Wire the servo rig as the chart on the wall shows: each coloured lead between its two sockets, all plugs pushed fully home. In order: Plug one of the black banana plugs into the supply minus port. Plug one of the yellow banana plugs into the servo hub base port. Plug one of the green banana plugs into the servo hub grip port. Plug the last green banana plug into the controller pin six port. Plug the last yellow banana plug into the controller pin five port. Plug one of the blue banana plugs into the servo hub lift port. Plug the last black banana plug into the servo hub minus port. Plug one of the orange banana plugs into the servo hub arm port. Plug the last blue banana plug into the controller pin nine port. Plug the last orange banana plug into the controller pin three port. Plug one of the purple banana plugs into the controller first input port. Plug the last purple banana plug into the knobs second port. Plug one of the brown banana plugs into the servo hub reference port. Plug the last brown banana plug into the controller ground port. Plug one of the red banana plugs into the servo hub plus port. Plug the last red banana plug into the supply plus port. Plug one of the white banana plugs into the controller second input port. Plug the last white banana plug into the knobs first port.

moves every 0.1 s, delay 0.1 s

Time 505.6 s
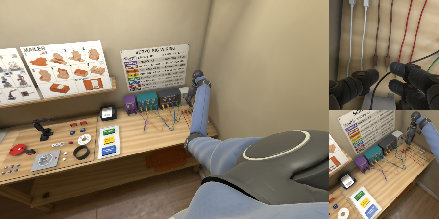C545 R560705471500600500407500463014t500481676i515517678m485518678e542664349 E466545

R502527494t500501500i500499500m500499500
R500530499t500503499i500497499m500497499
R500529499t500498501i500501500m500501500
R499526499t500499501i500501501m500501501
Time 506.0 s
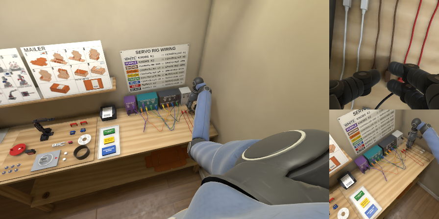C545 R562718469500600499408500461009t500484676i515515677m485515677e546668344 E466545

R497522501
R493512506
R489503510
R491500510
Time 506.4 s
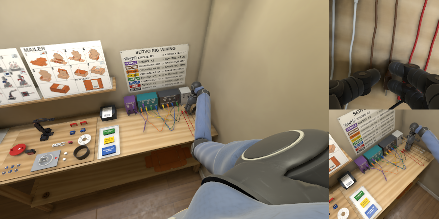C545 R559727471500600499408500461011t500483677i515516678m485517678e550668344 E466545

R493501507t500496500i500503500m500503500
R496500502
R497499499t500497500
R498499498
